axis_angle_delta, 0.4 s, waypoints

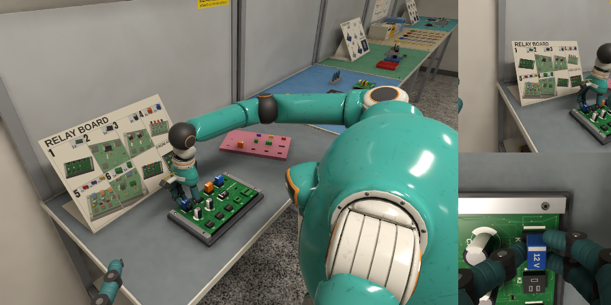R 484 45 60, 6 0 -100, 99 -15 6, 11, tips 0 -13 145, 12 15 146, -12 14 146. L 349 479 325, 76 -64 -7, -64 -77 6, 126, tips 0 75 145, 12 -74 147, -12 -74 147. Base. Camera 61 555 664, 40 -74 -55, -88 -47 -1

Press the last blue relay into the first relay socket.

right position: 0.0 0.0 0.1; rotation: -0.76 -0.51 0.39 0.3; gripper: 1.6; thumb: 0.0 -0.2 0.0; index: 0.0 0.2 0.0; middle: 0.0 0.2 0.0
left position: -0.1 0.0 0.0; rotation: -0.01 -1.00 -0.03 0.1
base: 0.0 0.0 0.0
